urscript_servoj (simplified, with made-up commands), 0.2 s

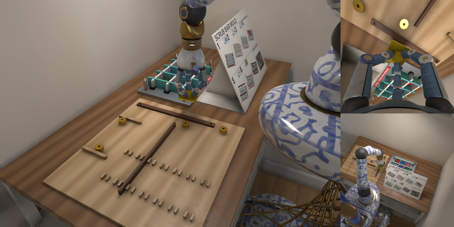R joints -28 32 -28 118 27 36 -21, 458 44 108, -1 2 -100, 100 5 -1, 22, tips 0 -18 146, 16 9 146, -17 10 146. Torso joints 575. Base. Camera 170 684 522, 40 -70 -59, -87 -48 -2
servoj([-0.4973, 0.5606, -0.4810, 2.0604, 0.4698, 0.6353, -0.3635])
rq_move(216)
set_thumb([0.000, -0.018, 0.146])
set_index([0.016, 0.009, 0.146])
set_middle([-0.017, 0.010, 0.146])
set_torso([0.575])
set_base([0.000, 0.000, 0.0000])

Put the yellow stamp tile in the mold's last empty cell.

servoj([-0.3876, 0.6226, -0.4758, 1.9396, 0.4719, 0.6928, -0.4219])
rq_move(243)
set_thumb([0.000, -0.009, 0.142])
set_index([0.003, 0.002, 0.140])
set_middle([-0.005, 0.003, 0.140])
set_base([0.000, 0.000, 0.0003])
